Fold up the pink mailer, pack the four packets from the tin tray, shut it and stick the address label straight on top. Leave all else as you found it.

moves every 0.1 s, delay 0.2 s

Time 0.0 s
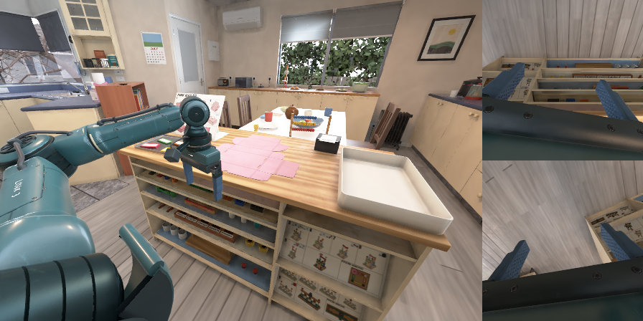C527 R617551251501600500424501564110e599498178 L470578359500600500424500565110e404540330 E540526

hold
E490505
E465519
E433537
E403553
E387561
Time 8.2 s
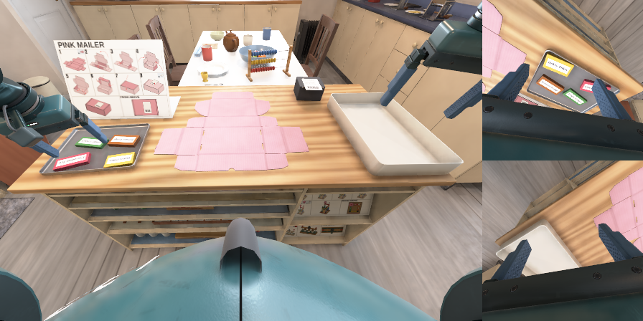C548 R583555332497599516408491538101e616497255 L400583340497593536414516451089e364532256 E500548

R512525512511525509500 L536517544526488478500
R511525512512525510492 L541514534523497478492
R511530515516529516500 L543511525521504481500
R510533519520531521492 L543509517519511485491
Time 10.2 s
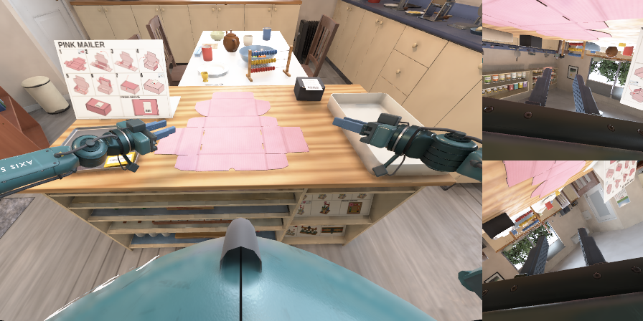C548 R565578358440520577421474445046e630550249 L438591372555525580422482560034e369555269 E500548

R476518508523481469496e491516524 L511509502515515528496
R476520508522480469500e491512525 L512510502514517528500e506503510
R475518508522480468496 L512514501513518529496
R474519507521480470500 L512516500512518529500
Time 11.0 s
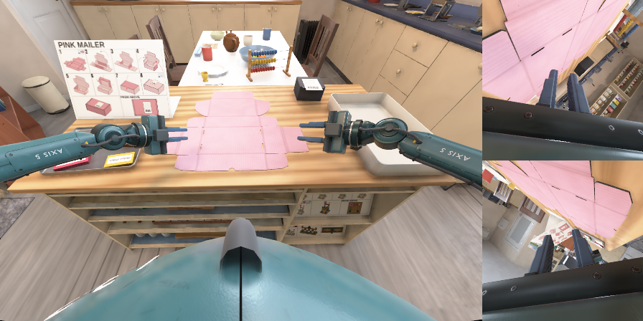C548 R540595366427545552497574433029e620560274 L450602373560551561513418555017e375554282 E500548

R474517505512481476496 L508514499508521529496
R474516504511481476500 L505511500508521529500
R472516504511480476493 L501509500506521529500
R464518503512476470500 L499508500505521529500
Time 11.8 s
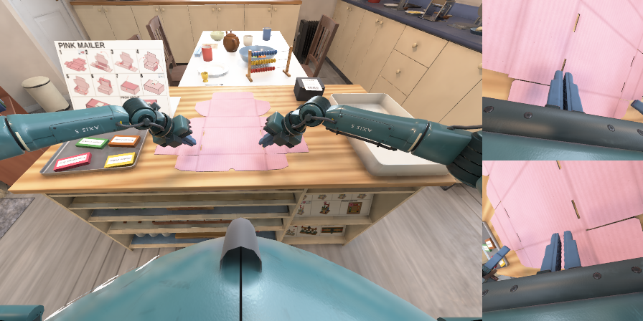C548 R511611369458585533589546495006e592555305 L453611373531585543594465503003e388546297 E500548

R473493499511485467500 L490495503502518526500
R484494500507492480500 L493498501501511515500
R495498500 L498499500500503505500
R501500500500500500500
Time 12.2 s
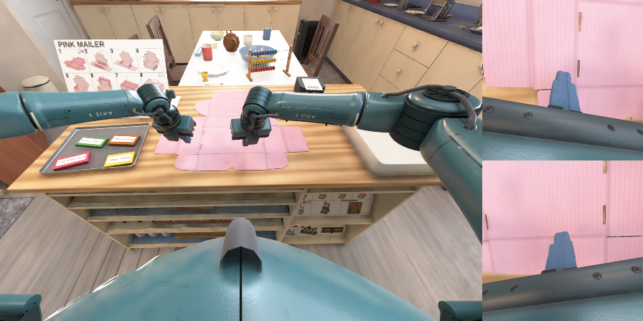C548 R499609369490591540598502520000e573547314 L449609374510591540598498479000e393541301 E500548

hold
R499502500 L500502501
R498510503e495502501 L499510504
R497517506 L497517507
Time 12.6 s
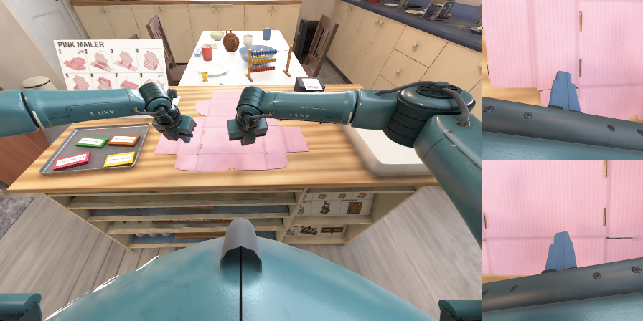C548 R499609369492591540598500520000e570546315 L449609374509591540598500479000e393540302 E500548

R497518504 L498519506
R499517501 L499517502
R500515500 L500515500
R500514500 L500513500
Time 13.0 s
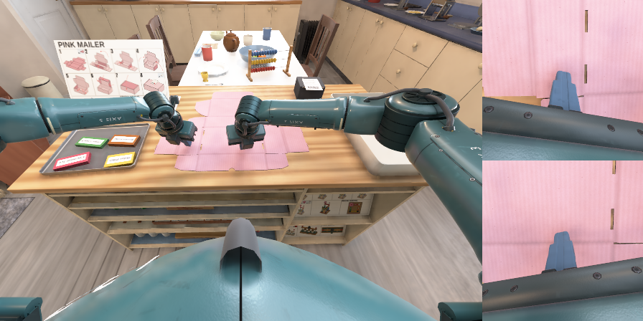C548 R498616371492591540598500520000e567548315 L448616376509591540598500479000e395543303 E500548

R500509500 L500508500
L500507500
hold
hold
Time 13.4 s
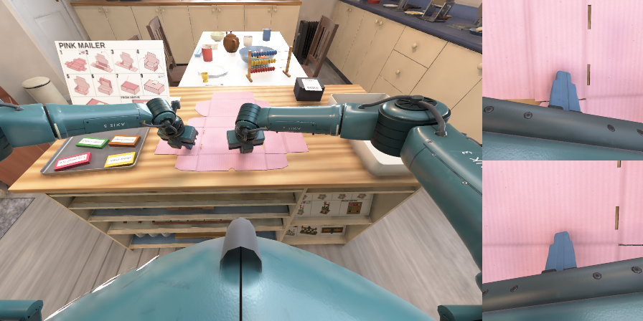C548 R498620371492591541598500520000e567551315 L448619377509591541598500479000e395546304 E500548

R500507500 L500508500
R500509498 L500509498
R503509486 L502509486
R506509470 L505509470
R508509458 L507509457
R509509453 L507509454e486498489
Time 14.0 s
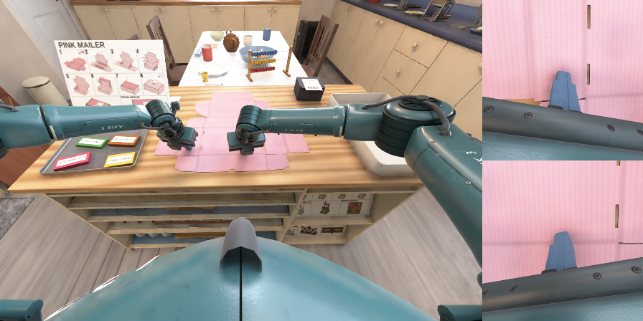C548 R499619366491590542598500520000e570551314 L449619372509590542598500479000e393545302 E500548

R509509456 L506509456
R508509462 L506509461
R505509475 L503509474
R503509489
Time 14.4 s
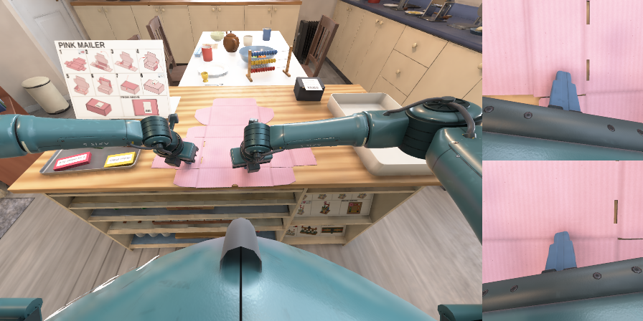C548 R502619349491590542598501520000e578551312 L452619355509590542598500479000e387544297 E500548

hold
hold
R501500504497490499510e502492500 L505499487499507503510
R500493513497480499524 L511490478501514505514
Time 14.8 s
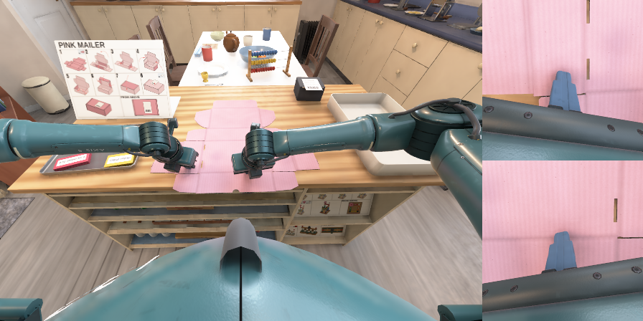C548 R502619347491590542598501520000e579551312 L452619353509590542598500479000e387544297 E500548

R500491524499474500500 L516486475504520507500
R498494527500470501529 L519490473505524509516
R498498528500468501500 L523497470506528510500e507495507
R498500528500468500525 L526501469507531510512e511495509
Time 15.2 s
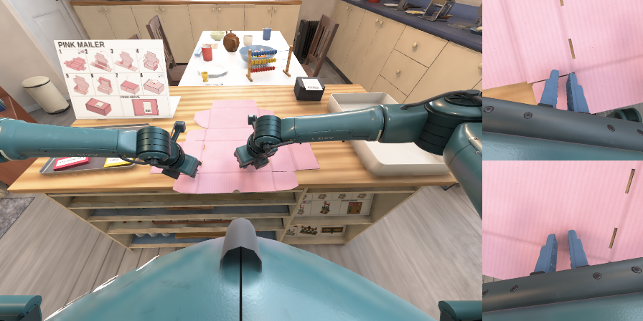C548 R502617355477591534584500554027e582547311 L459615342511589543587512453023e386542296 E500548

R498499527500468501500 L527503468508533511500e512498511
R498499527500468501521 L526504468507532511513e515498513
R498499528500467501500 L526503468507532511500e519496515
R498499527501468501519 L525504470507531510510
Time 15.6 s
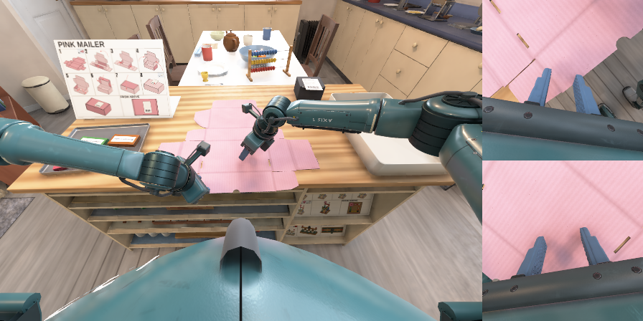C548 R501616368464591520549501587061e579549312 L471616327518587547551532420044e392540301 E500548

R498499524501472501500 L520508476506525508500
R498499521501476500500 L514511484504518506500
R499501518501480500500 L511514488503514505500
R500506511501488500500 L509523493502510503500
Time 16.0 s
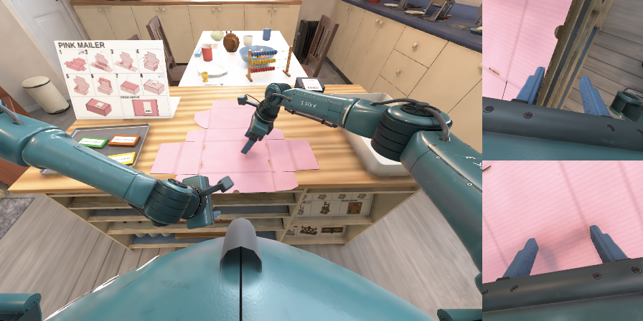C548 R501616378458591503508501600080e564555315 L480619317525585547513545412054e401542307 E500548

R500511504 L506530499501506502500
R501511501 L503521508e500521498
R501508500 L501505515500501500500
R501505500 L499488517
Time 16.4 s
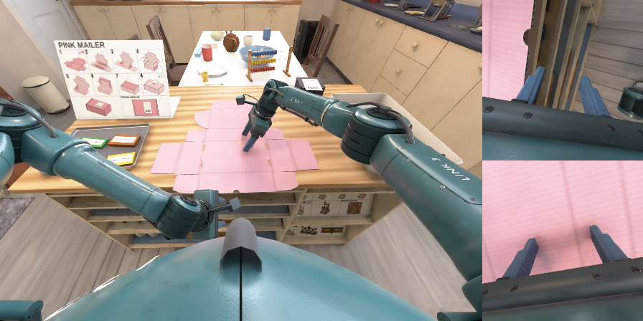C548 R500620381458591499498500600080e555557315 L483629316526585546502547412054e404550308 E500548

L499476516
L500471515500500500503
L500470518
L501471523501500500503e499472498
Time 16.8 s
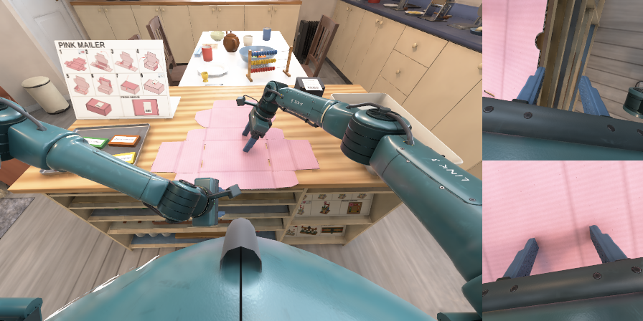C548 R501619382458591500498499600079e556557315 L482621322527585545502546411052e401543307 E500548

L501474527500500500500
L500480529496500500500
L499485531491500500500
L499491532488499500500
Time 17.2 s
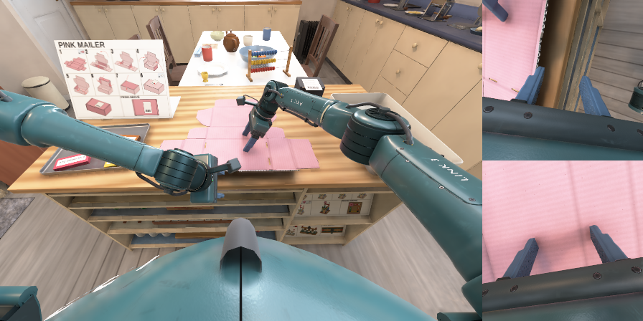C548 R501620382458591500498499600080e555557315 L482611330527586544501545411055e400534306 E500548

L500496531487499500500
L500503528487500500500
L500507524488500500500
L500510519489500499500
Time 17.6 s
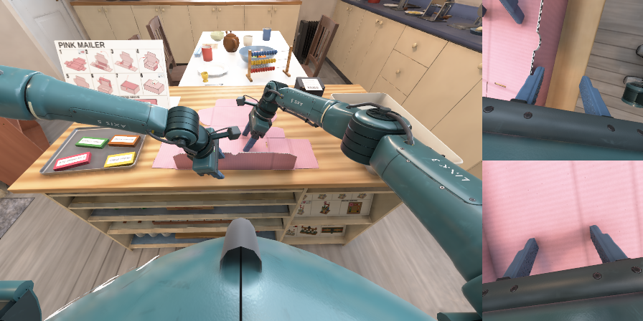C548 R501620382458591500498499600080e556557315 L482607343527592529502529404055e402528306 E500548

L500511514491500499500
L500508507495500500500
L497504500499500501500e501497500
L485498492505499501500
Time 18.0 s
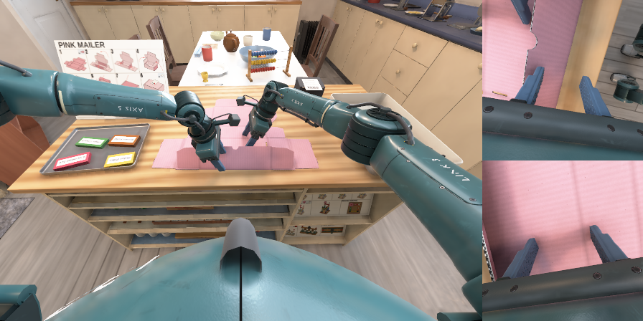C548 R501620382458591500498499600080e556557315 L482610351528595515502516401055e406532309 E500548

L471493484510499501500
L462493477512499501500
L459496473513500500500
L459502472513500500500
